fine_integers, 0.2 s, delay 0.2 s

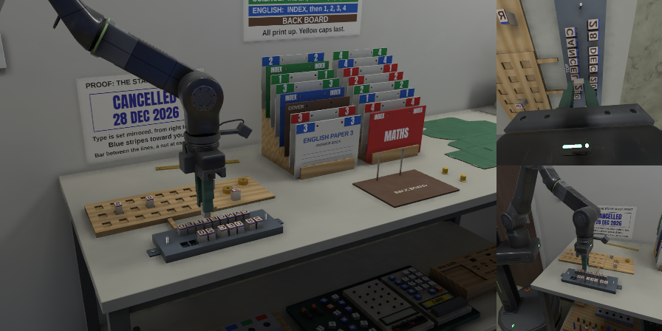R 497 -379 928, 0 0 -100, -39 -92 0, 19. Base. Camera -112 -1001 1343, 72 60 -36, 64 -77 0
49673,-37871,92767,-30792,6187,-64,1882,0,0,0

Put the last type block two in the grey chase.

44551,-39396,91602,-30751,6319,88,0,-2,3,0
